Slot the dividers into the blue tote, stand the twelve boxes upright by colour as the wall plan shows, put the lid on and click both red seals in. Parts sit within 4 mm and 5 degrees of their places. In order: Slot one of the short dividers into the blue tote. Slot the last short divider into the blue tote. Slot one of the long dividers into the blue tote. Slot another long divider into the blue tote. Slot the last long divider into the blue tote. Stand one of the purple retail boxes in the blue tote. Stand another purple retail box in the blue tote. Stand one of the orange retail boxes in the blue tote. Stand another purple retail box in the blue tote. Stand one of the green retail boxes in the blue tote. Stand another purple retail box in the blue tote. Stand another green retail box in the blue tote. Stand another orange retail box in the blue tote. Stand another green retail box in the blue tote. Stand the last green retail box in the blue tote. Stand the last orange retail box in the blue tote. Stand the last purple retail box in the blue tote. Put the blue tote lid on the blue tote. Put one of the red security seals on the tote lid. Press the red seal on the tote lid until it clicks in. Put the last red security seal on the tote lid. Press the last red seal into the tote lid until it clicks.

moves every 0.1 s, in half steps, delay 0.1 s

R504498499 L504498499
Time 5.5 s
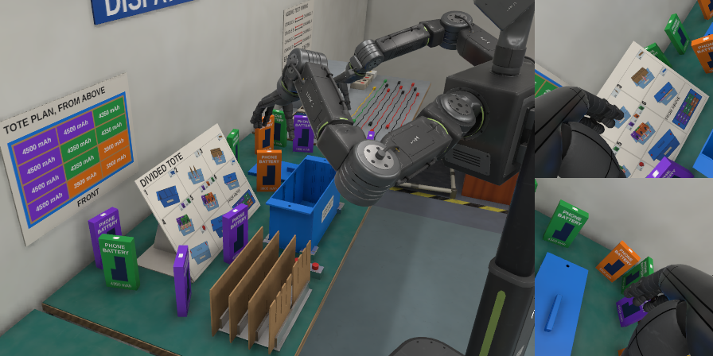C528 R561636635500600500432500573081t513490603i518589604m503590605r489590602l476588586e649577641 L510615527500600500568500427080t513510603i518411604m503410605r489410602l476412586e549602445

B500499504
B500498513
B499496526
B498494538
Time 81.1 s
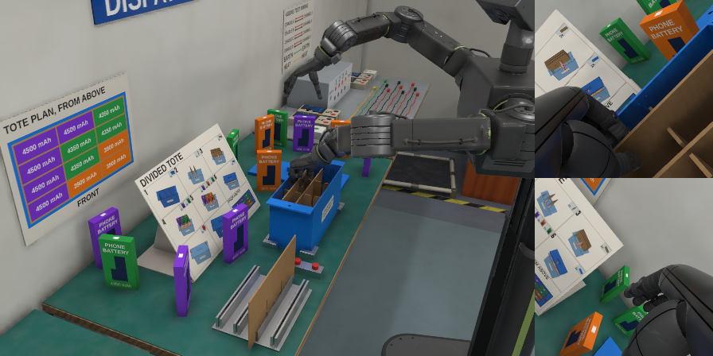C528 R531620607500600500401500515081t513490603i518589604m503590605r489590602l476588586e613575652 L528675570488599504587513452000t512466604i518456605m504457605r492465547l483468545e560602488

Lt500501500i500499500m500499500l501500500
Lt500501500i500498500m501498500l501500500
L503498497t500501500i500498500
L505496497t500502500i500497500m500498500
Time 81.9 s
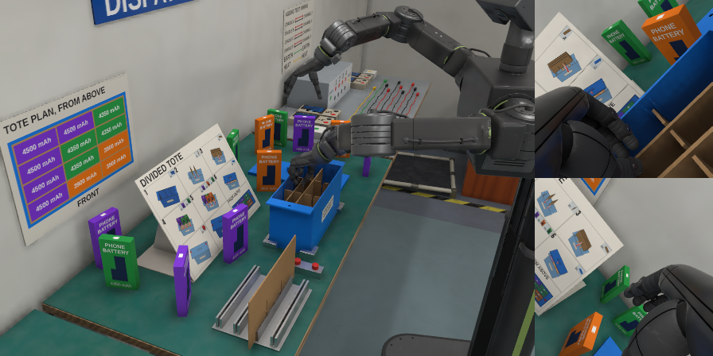C528 R531620607500600500401500515081t513490603i518589604m503590605r489590602l476588586e613575652 L529672570488599504587513452006t512471604i519452605m505452606r492465548l482468546e560600487

L501458498i501499500r500501503
L501474498r500500502l500500502
Lr500500502
Ll500500501
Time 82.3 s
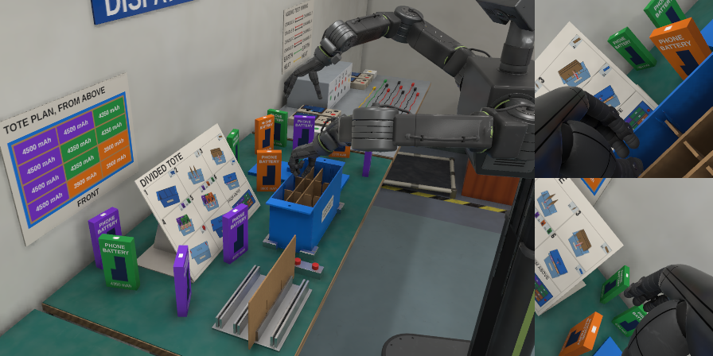C528 R531620607500600500401500515081t513490603i518589604m503590605r489590602l476588586e613575652 L529667570488599504587513452007t512471604i520451605m505451606r492466552l482468549e560598486

Lr500500502
Lr500500502
L501488494t500506500i500494500m500494499l500500501
L499468488t500510500i500490500m500489499r500500502e501478487
L496458464502498501500m500490500e503466469
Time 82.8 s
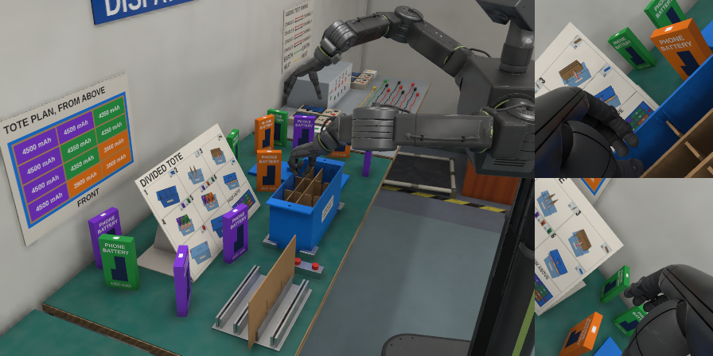C528 R531620607500600500401500515081t513490603i518589604m503590605r489590602l476588586e613575652 L529665569488599504587513452017t512475604i520446605m506446605r492466555l482468550e560596485

L489464429
L481480394
L475496370500498500500
L473504360500496500500e528494382
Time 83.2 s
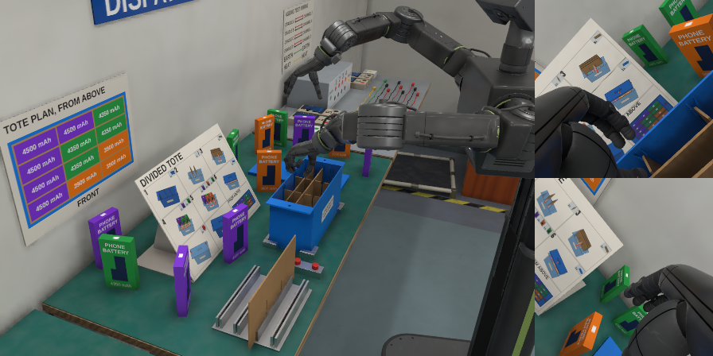C528 R531620607500600500401500515081t513490603i518589604m503590605r489590602l476588586e613575652 L526661556487599505587514453027t512480604i520441605m506440605r492466556l482468550e562592472

L475510360e534500385
L475510360502496500500e542498389
L475510360e548500392
L475510358500496500500e553500401
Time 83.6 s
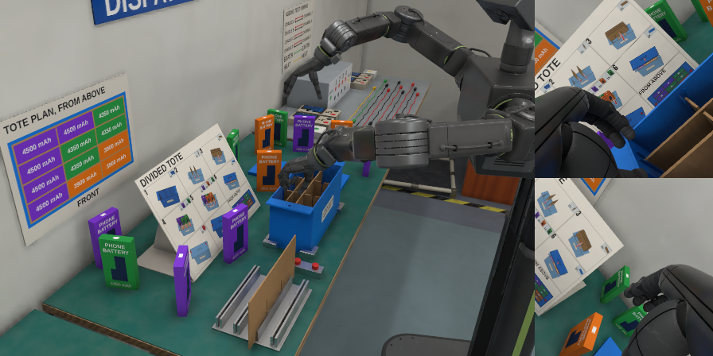C528 R531620607500600500401500515081t513490603i518589604m503590605r489590602l476588586e613575652 L521662533487599506588514455027t512480604i520441605m506440605r492466556l482468550e568592453

L475510358500496500500e556500408
L475510358e560502414
L475508360500496502500e565510417
L475510360500496502500e566514423
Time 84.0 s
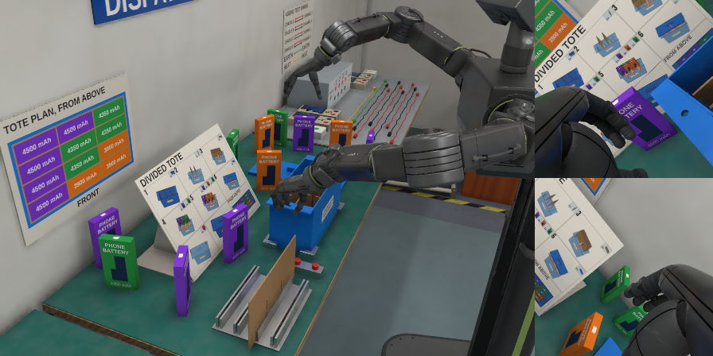C528 R531620606500600500401500515081t513490603i518589604m503590605r489590602l476588586e613575652 L517664510487599506589515457027t512480604i520441605m506440605r492466556l482468550e578593437

L475510360500496502500e566520431
L475510360502496500500e560518443
L474510364502496500500e556514452
L477506376e543512465
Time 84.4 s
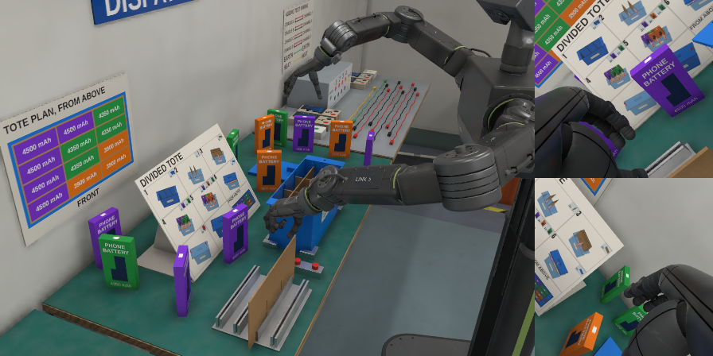C528 R531620606500600500401500515081t513490603i518589604m503590605r489590602l476588586e613575652 L512666487486599507590515459027t512480604i520441605m506440605r492466556l482468550e589596427

L479504396500496502500e537508473
L486502425e524510482
L494500458e509506494
hold
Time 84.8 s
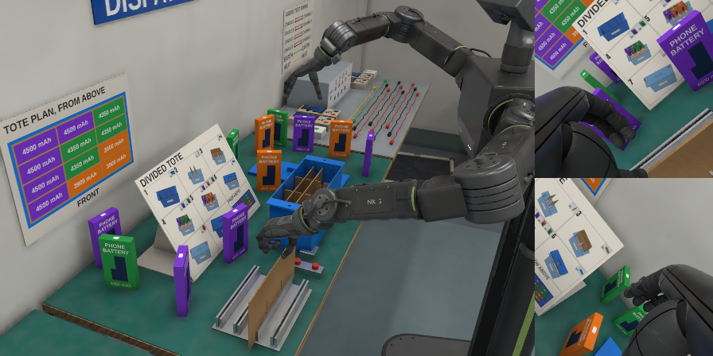C528 R531620606500600500401500515081t513490603i518589604m503590605r489590602l476588586e613575652 L509667473486599507590516460027t512480604i520441605m506440605r492466556l482468550e594597423

L501498496
hold
hold
L505528503t501497500i500501500m500503500
L505556505t501495500i500504500m500505500
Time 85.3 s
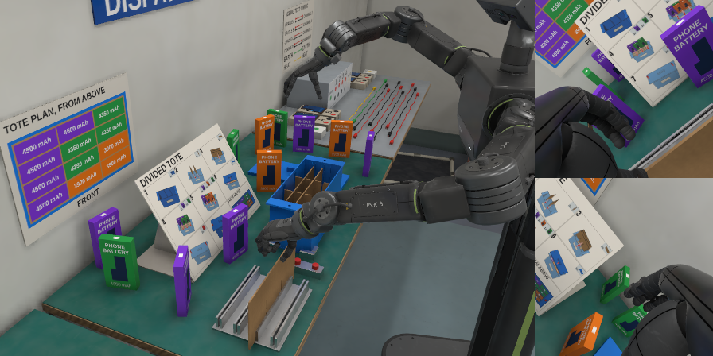C528 R531620606500600500401500515081t513490603i518589604m503590605r489590602l476588586e613575652 L509668472485599507590516460027t512480604i520441605m506441605r492466556l482468550e594597423

L508572506m500505500
L505566505t500496500i500504500m500505500
L505544503t500497500i500504500m500505500
Lt500497500i500504500m500505500
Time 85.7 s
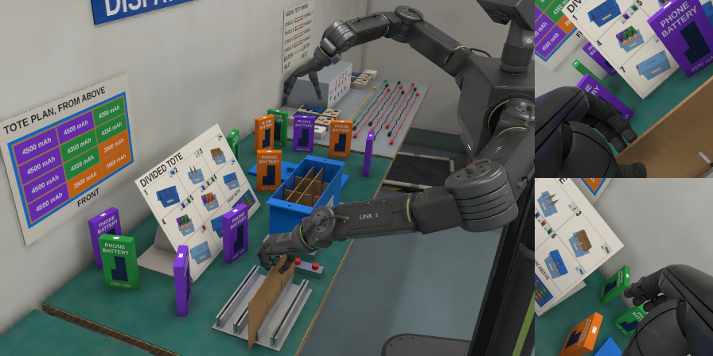C528 R530620606500600500401500515081t513490603i518589604m503590605r489590602l476588586e613575652 L509678473486599507590516460015t513475604i520446605m506447605r492466556l482468550e592602425

Lt500497500i500504500m500505500
Lt500496500i500504500m500505500
Lt500496500i500504500m500505500
Lt500496500i500504500m500505500
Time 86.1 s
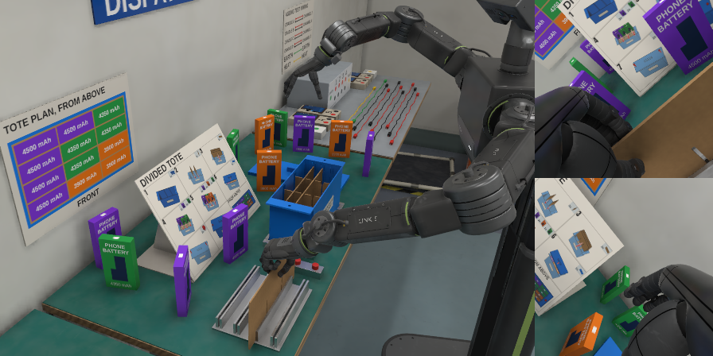C528 R531620606500600500401500515081t513490603i518589604m503590605r489590602l476588586e613575652 L510679473485599507590516460006t513471604i520451605m506453605r492466556l482468550e592603425

Lt500496500i500504500m500505500
Lt499496500i500504500
Lt499501500i500505500m500501499
Lt500495498i500502499m499504498
